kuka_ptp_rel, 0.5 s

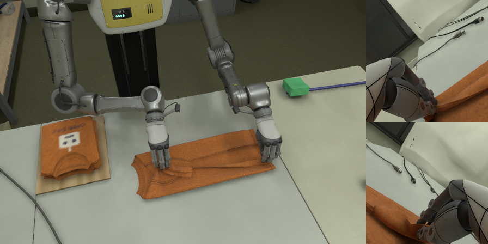R joints 23 16 -61 99 -36 -82 81, 595 -36 54, 46 -8 -89, 87 -17 46, 0, tips 17 40 135, 25 55 135, 7 56 137, -11 51 131. L joints 9 18 -8 100 8 -47 13, 676 314 35, 38 -3 -93, -92 7 -38, 0, tips 17 -44 135, 25 -54 135, 9 -55 137, -11 -51 132. Torso joints 708. Base. Camera 1101 -144 905, -60 21 -77, 32 95 0

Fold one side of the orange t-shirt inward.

R: PTP_REL {A1 -1.54, A2 -0.71, A3 -1.51, A4 -2.88, A5 -4.46, A6 0.51, A7 3.35}
L: PTP_REL {A1 -0.91, A2 -0.44, A3 0.20, A4 -0.45, A5 -0.27, A6 2.74, A7 -0.31}
L: GRIP(0.2)
